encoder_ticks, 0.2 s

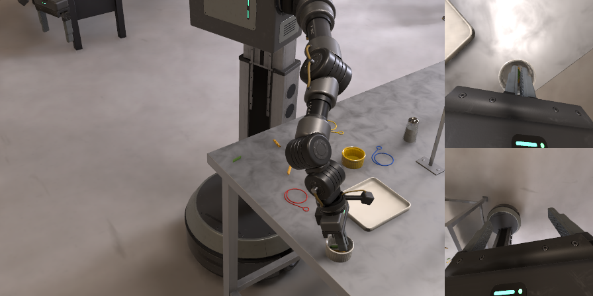R joints 133 38 -132 94 -75 32 138, 538 -374 303, 0 0 -100, 0 -100 0, 110. L joints 88 41 -138 35 -64 21 -157, 543 681 36, -11 30 -95, 94 35 0, 7. Torso joints 780. Base. Camera 1487 1059 1087, -62 -50 -61, -62 78 -1
3559,2478,543,3114,1194,2408,3615,110,3049,2510,477,2443,1321,2285,261,7,780,0,0,2048

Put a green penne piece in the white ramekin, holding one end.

3559,2478,543,3114,1194,2408,3615,110,3050,2511,478,2446,1321,2283,261,15,780,0,0,2048
